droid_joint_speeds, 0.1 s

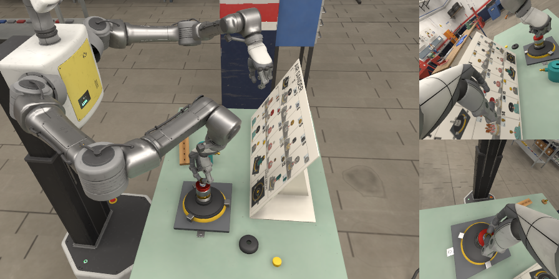R joints 74 56 -70 102 109 -94 -74, 578 -247 132, 9 -36 -93, -73 61 -31, 2, tips 17 37 122, 20 63 123, 7 49 68, -11 46 61. L joints 65 44 -37 92 79 -79 -5, 731 139 254, 0 0 -100, -54 84 0, 15, tips 16 -29 122, 18 -72 124, 7 -47 80, -11 -44 71. Torso joints 778. Base. Camera 729 -917 910, -13 74 -66, 99 14 -4

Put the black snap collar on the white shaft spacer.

[-0.03, -0.03, -0.02, -0.04, -0.04, 0.02, -0.02, 1.00, 0.005, 0.016, -0.005, 0.002, -0.011, -0.003, 0.000, 0.000, 0.000, 0.000, 0.002, -0.013, 0.01, -0.01, -0.01, -0.03, 0.00, 0.00, -0.02, 0.86, 0.000, 0.000, 0.000, 0.000, 0.000, 0.000, 0.000, 0.000, 0.000, 0.000, 0.000, 0.000, -0.001, 0.000, 0.000, 0.00]
